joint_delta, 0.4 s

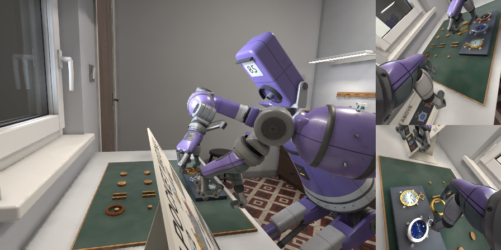R joints 152 31 -105 115 -102 52 -130, 512 29 843, 0 0 -100, 73 68 0, 27, tips 16 18 107, 16 76 108, 7 45 63, -10 43 56. L joints 148 81 -97 115 101 -63 -5, 500 280 861, 0 1 -100, -77 64 0, 34, tips 15 -13 110, 15 -80 111, 6 -43 74, -10 -41 66. Torso joints 214. Base. Camera 675 716 1114, -21 -96 -15, -98 21 3

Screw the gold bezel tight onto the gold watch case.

R484423510541449492570485t500509498i501491497m500500500r500500500 L502500501500501498501500t500500500i500500500m500500500r500500500 T499 B500500500
